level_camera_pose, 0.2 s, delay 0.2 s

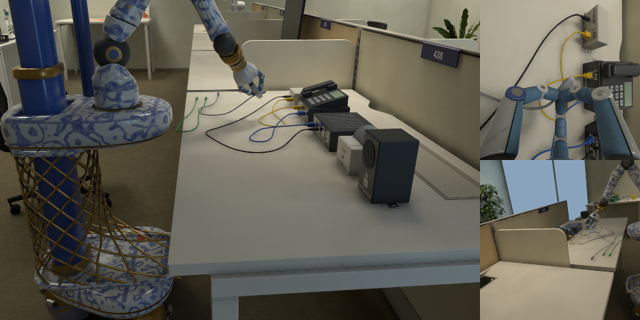R 69 348 1514, 47 75 46, 87 -29 -41, 1, tips 0 -9 133, 5 3 130, -8 6 133. Base. Camera 1195, 0 37 93, 100 0 0
R517587628547575546587471459001t500500500i500500500m500500500 B500500500

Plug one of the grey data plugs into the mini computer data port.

R525588604554576536576473441001t500508495i493496495m511492491
